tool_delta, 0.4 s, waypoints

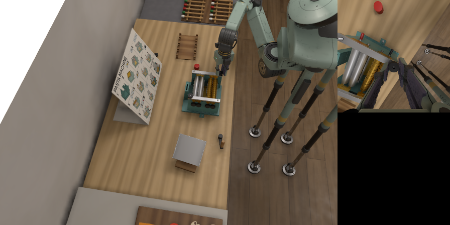R 244 1242 1026, 0 100 0, 94 0 33, 23. Base. Camera 1387, -2 85 53, 100 2 0

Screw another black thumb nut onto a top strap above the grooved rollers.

R500500498500500549515 B500500500
